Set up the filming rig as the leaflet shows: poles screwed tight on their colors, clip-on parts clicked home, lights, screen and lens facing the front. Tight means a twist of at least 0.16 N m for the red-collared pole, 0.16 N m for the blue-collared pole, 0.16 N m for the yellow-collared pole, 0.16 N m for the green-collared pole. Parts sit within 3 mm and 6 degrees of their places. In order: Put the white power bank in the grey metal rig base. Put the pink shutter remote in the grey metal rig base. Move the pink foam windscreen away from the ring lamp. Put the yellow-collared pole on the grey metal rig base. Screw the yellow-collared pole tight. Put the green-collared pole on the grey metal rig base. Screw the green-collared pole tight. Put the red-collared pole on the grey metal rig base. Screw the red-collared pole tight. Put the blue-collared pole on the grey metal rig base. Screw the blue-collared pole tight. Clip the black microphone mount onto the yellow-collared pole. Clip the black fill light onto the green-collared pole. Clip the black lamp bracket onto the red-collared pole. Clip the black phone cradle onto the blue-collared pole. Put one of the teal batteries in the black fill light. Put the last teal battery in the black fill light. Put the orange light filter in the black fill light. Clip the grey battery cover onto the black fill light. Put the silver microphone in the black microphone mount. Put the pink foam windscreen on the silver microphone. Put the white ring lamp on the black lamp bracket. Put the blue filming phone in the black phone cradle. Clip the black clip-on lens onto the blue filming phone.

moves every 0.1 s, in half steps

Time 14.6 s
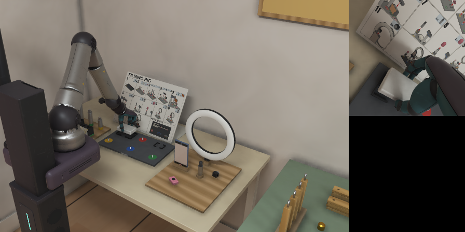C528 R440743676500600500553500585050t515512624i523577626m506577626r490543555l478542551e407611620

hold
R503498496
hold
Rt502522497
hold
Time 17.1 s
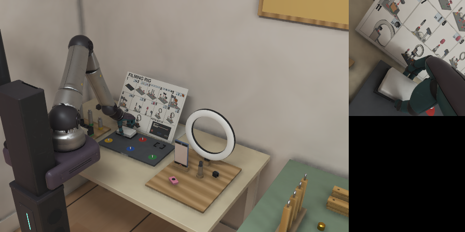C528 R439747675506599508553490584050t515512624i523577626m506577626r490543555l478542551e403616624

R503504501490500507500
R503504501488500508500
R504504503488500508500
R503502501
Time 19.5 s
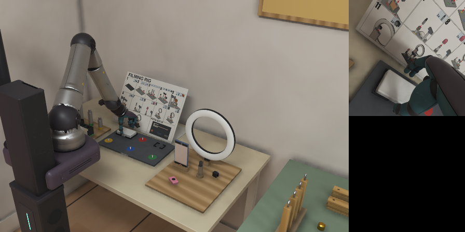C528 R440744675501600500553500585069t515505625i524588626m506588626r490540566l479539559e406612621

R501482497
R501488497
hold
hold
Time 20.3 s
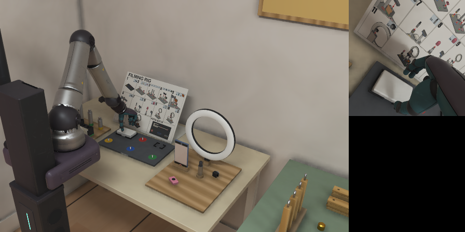C528 R441739673501600500554500584056t515511625i524581626m506584626r490540566l479539559e406609618

R528470427500506500500t500504500i500496500m500494500
R530480401500510500500t500499500m500499500
R531486385500512500500t500505500i500496500m500497499r500500499
R524492373500512500500t500502500i500499500r499500500
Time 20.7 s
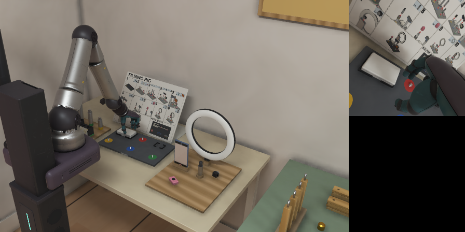C528 R446736657501600500559499581049t515515625i524577626m506580625r490540566l479539559e410602612

R521496366500514500500t500506499i500496499m500495499r500500499
R515500364500514500500t500499500i500501500m500499500r500500501
R515500364500516500500
R519500366500516500500
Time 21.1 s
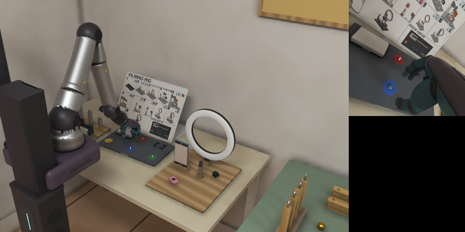C528 R449735634501600500565499576047t515516625i524578626m506578625r490540566l479539559e417598606

R524500368500516500500
R534500370498518501500
R543500374498520501500
R559500382500522500500
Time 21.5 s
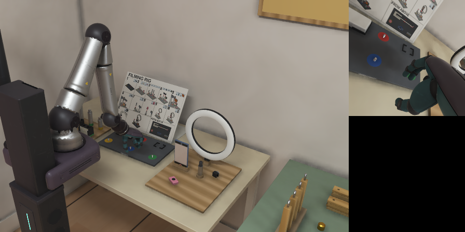C528 R455736612501600500573500568048t515515625i524578626m506578625r490540567l479539559e426597601

R573500393501522502500
R589500407501522502500
R602500418500522500500
R612500429500520500500
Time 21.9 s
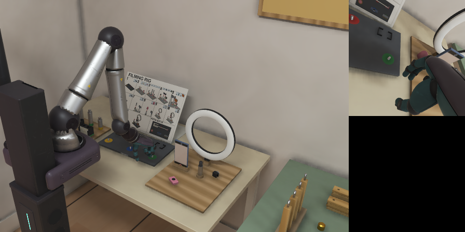C528 R470736596500600500581500558048t515515625i524578626m506578625r490540567l479539559e440598593

R616500436500520500500
R617500440500518500500e549508450
R611500441500516500500e546510454
R599504440499514498500e545514457
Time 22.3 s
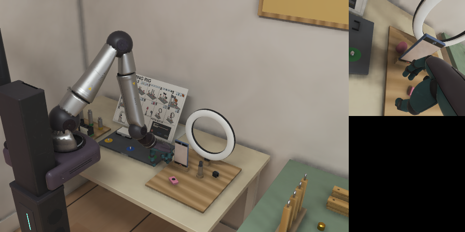C528 R490736586500600500587500549048t515515625i524578626m506578625r490540567l479539559e449600583

R583508439499512498500e547516456
R565516442499510498500e544522464
R549520450500506500500e540526473
R530526462500504500500e536528486
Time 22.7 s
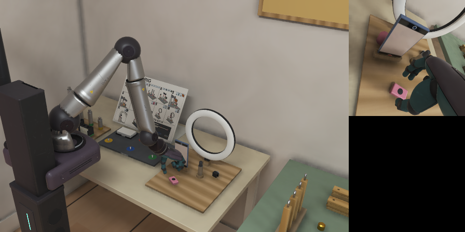C528 R501739576500600500590500545048t515515625i524578626m506578625r490540567l479539559e457603576

R517526476
R507520487
hold
hold
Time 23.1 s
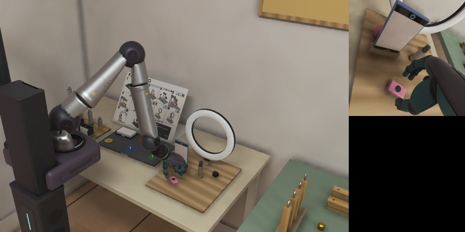C528 R503742574500600500590500544048t515515625i524578626m506578625r490540567l479539559e461607576

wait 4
R498498501
hold
hold
R498508501
R498518501
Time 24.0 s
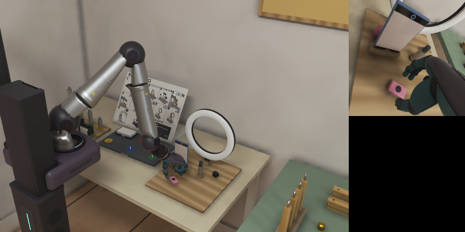C528 R503743574500600500590500544048t515515625i524578626m506578625r490540567l479539559e461607576

R499528503
R498532501
R498528501
R497524499
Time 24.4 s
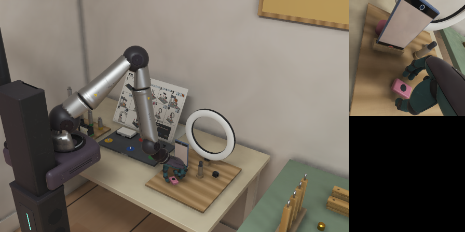C528 R503748575500600500590500544048t515515625i524578626m506578625r490540567l479539559e464612578

hold
R499506498
hold
Rt500505500i500494500m500495500
